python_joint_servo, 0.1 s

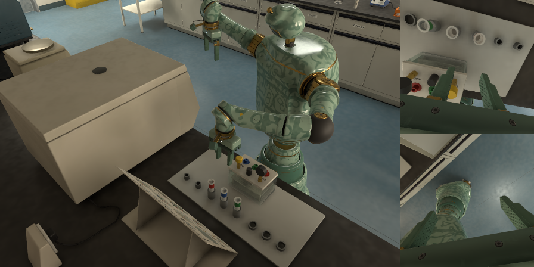R joints 129 58 -79 122 -111 144 -164, 329 -248 361, 0 0 -100, 0 -100 0, 110. L joints 115 51 -104 97 136 -107 104, 503 282 196, -1 -1 -100, 42 -91 1, 44. Torso joints 319. Base. Camera 850 1004 990, -26 -72 -64, -93 36 -3
right.servo_j([2.247, 1.017, -1.377, 2.136, -1.941, 2.516, -2.871])
right.gripper.move(0.110)
left.servo_j([2.007, 0.890, -1.809, 1.698, 2.365, -1.873, 1.812])
left.gripper.move(0.044)
torso.move(0.319)
base.move(0.000, 0.000, 0.000)

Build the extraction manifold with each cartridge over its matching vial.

left.servo_j([1.898, 0.819, -1.787, 1.531, 2.277, -1.809, 1.693])
